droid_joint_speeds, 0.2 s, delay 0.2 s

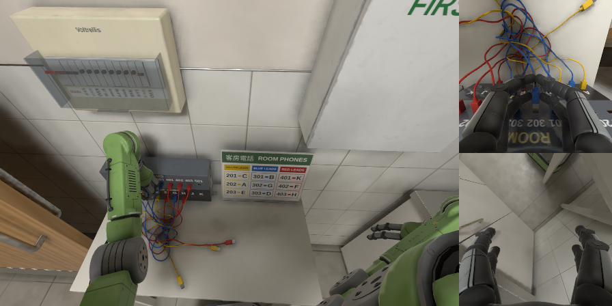R joints 66 -8 47 78 109 161 3, 242 -561 981, 0 0 -100, 77 64 0, 126, tips 18 -74 147, 18 74 147, -18 74 147, -18 -74 147. L joints 8 3 52 57 115 153 8, 526 260 990, -6 1 -100, 18 98 0, 0, tips 18 6 145, 18 -7 146, -18 -13 147, -18 14 146. Torso joints 814. Base. Camera 111 -10 1658, 66 -7 -75, -11 -99 0

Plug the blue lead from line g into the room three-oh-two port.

[0.00, 0.00, 0.00, 0.00, 0.00, 0.00, 0.00, 0.00, 0.000, 0.000, 0.000, 0.000, 0.000, 0.000, 0.000, 0.000, 0.000, 0.000, 0.000, 0.000, -0.02, 0.18, -0.05, -0.20, -0.05, 0.03, -0.01, 1.00, 0.000, 0.000, 0.000, 0.000, 0.000, 0.000, 0.000, 0.000, 0.000, 0.000, 0.000, 0.000, 0.000, 0.000, 0.000, 0.00]
